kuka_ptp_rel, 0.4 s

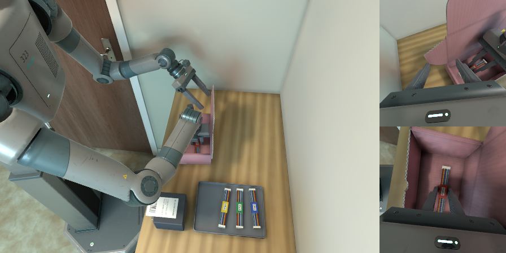R joints 42 13 -72 80 46 -70 -21, 568 45 803, 8 25 -97, 99 -15 5, 34. L joints 8 19 -12 111 30 -70 -10, 625 186 933, 60 -36 -72, -50 -87 2, 84. Torso joints 897. Base. Camera 513 -639 1794, 3 62 -78, 99 -10 -5

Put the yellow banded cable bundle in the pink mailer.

R: PTP_REL {A1 2.98, A2 2.49, A3 2.54, A4 8.15, A5 4.71, A6 -7.72, A7 3.08}
